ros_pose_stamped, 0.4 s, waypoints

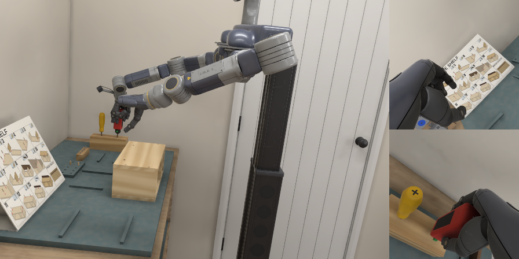R 598 -459 188, 1 0 -100, 0 -100 0, 37, tips 16 19 124, 21 71 126, 4 71 126, -12 65 122, -28 67 110. L 436 313 372, 40 -12 -91, -86 30 -42, 22, tips 15 -21 124, 15 -73 125, 7 -43 74, -10 -40 66, -21 -39 59. Base. Camera 209 1471 678, -1 -97 -25, -99 -2 10
right_pose: {position: {x: 0.5980, y: -0.4595, z: 0.1884}, orientation: {x: -1.000, y: -0.002, z: -0.004, w: 0.001}}
right_gripper: {position: 0.0366}
right_thumb: {thumb_x: 0.0155, thumb_y: 0.0193, thumb_z: 0.1244}
right_index: {index_x: 0.0213, index_y: 0.0708, index_z: 0.1256}
right_middle: {middle_x: 0.0039, middle_y: 0.0710, middle_z: 0.1256}
right_ring: {ring_x: -0.0125, ring_y: 0.0652, ring_z: 0.1221}
right_little: {little_x: -0.0276, little_y: 0.0670, little_z: 0.1095}
left_pose: {position: {x: 0.4355, y: 0.3127, z: 0.3721}, orientation: {x: -0.565, y: 0.797, z: -0.169, w: 0.131}}
left_gripper: {position: 0.0221}
left_thumb: {thumb_x: 0.0150, thumb_y: -0.0208, thumb_z: 0.1243}
left_index: {index_x: 0.0150, index_y: -0.0726, index_z: 0.1252}
left_middle: {middle_x: 0.0065, middle_y: -0.0433, middle_z: 0.0742}
left_ring: {ring_x: -0.0098, ring_y: -0.0402, ring_z: 0.0661}
left_little: {little_x: -0.0213, little_y: -0.0390, little_z: 0.0595}
base: {forward: 0.0000, left: 0.0000, turn_left: 0.000}

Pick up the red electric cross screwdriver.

right_pose: {position: {x: 0.5984, y: -0.4594, z: 0.2142}, orientation: {x: -1.000, y: -0.002, z: -0.004, w: 0.001}}
right_gripper: {position: 0.0219}
right_thumb: {thumb_x: 0.0163, thumb_y: 0.0415, thumb_z: 0.1193}
right_index: {index_x: 0.0208, index_y: 0.0573, index_z: 0.1225}
right_middle: {middle_x: 0.0040, middle_y: 0.0634, middle_z: 0.1234}
right_ring: {ring_x: -0.0124, ring_y: 0.0640, ring_z: 0.1219}
right_little: {little_x: -0.0275, little_y: 0.0673, little_z: 0.1095}
left_pose: {position: {x: 0.4357, y: 0.3126, z: 0.3721}, orientation: {x: -0.565, y: 0.797, z: -0.169, w: 0.132}}
left_gripper: {position: 0.0224}
left_thumb: {thumb_x: 0.0150, thumb_y: -0.0204, thumb_z: 0.1242}
left_index: {index_x: 0.0149, index_y: -0.0728, index_z: 0.1250}
left_middle: {middle_x: 0.0065, middle_y: -0.0433, middle_z: 0.0743}
left_little: {little_x: -0.0211, little_y: -0.0390, little_z: 0.0596}
base: {forward: -0.0001, left: 0.0002, turn_left: 0.000}
